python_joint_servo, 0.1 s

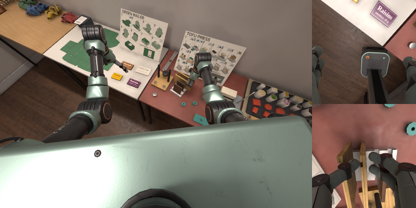R joints 26 8 64 7 -90 -138, 554 -310 108, 0 0 -100, -70 71 0, 15, tips 0 -17 145, 12 15 147, -12 15 147. L joints 37 -6 76 -5 -113 92, 589 194 266, 0 0 -100, 0 -100 0, 126, tips 0 75 145, 12 -74 147, -12 -74 147. Torso joints 945. Base. Camera 113 -7 832, 39 -4 -92, -11 -99 0
right.servo_j([0.453, 0.148, 1.117, 0.131, -1.573, -2.415])
right.gripper.move(0.015)
right.move_thumb(0.000, -0.017, 0.145)
right.move_index(0.012, 0.015, 0.147)
right.move_middle(-0.012, 0.015, 0.147)
left.servo_j([0.638, -0.103, 1.333, -0.090, -1.971, 1.598])
left.gripper.move(0.126)
left.move_thumb(0.000, 0.075, 0.145)
left.move_index(0.012, -0.074, 0.147)
left.move_middle(-0.012, -0.074, 0.147)
torso.move(0.945)
base.move(0.000, 0.000, 0.000)

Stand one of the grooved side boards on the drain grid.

right.gripper.move(0.005)
right.move_thumb(0.000, -0.012, 0.145)
right.move_index(0.012, 0.010, 0.147)
right.move_middle(-0.012, 0.010, 0.147)
